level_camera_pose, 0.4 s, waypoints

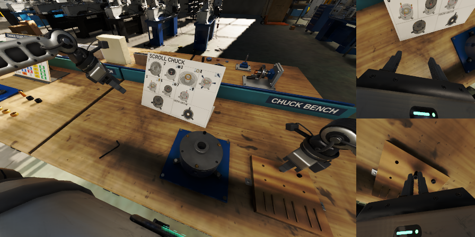R 391 438 165, 0 100 0, 91 0 41, 12. L -256 283 459, 42 86 28, 56 0 -83, 70. Base. Head 19 47. Camera 492, 0 73 68, 100 0 0
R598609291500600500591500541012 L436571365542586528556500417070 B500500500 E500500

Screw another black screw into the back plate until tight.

R586598293500600500568500573000 E500499
